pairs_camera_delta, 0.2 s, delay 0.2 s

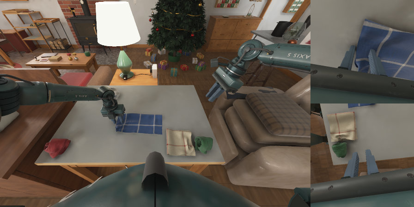R 247 -29 509, -34 69 64, -9 -70 70, 18. L -216 105 668, 5 71 70, 100 -4 -3, 33. Base. Head 0 45. Camera 1320, 0 -71 -71

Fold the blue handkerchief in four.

R: position x=+0 y=+0 z=+0 | L: position x=+0 y=+1 z=+1 rotation rx=+0.0 ry=+0.4 rz=-0.4 grip=-7 | base forward=+0 left=+0 turn_left=+0.0
